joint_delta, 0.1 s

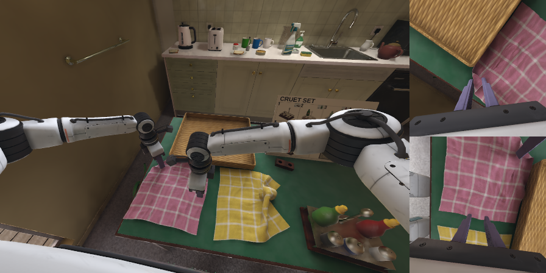R joints 86 0 -108 90 85 -72 1, 372 64 67, 0 0 -100, 100 0 0, 38. L joints 76 48 -101 88 81 -69 -3, 484 287 22, 0 0 -100, -71 -71 0, 25. Torso joints 384. Base. Head 9 46. Camera 150 13 594, 69 11 -72, 16 -99 0

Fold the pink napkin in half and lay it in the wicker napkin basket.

L501501500501500499501500 B500500500 E500500
